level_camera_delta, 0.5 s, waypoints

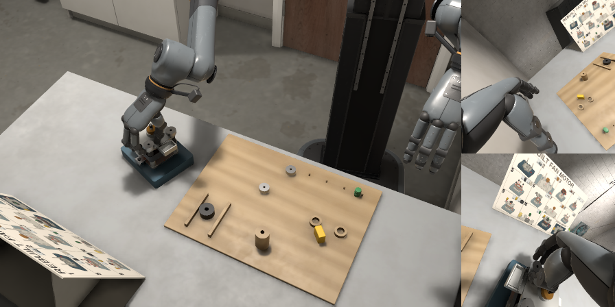R -224 922 799, 0 100 1, -81 1 -58, 26, tips 16 25 123, 25 68 125, 6 68 124, -13 40 66. L 333 722 625, 0 100 0, 56 0 83, 96, tips 17 13 122, 29 -106 123, 6 -107 125, -18 -107 121. Base. Camera 1038, -3 77 64, 100 3 0

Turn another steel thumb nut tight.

R499498500499403499499t499500500i500500500m500500500r500500501 L500500501500500500500 B500500500
